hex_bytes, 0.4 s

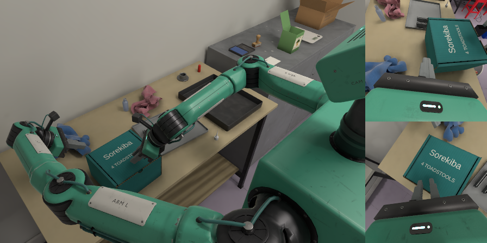R -130 724 603, -59 80 4, 8 1 100, 18. L -342 765 683, 65 64 41, 53 1 -85, 0. Base. Camera 906, 3 68 74, 100 -4 0

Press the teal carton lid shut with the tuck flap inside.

69DA1852E80080080074A86F98251E7FE8097FC9B0800800800
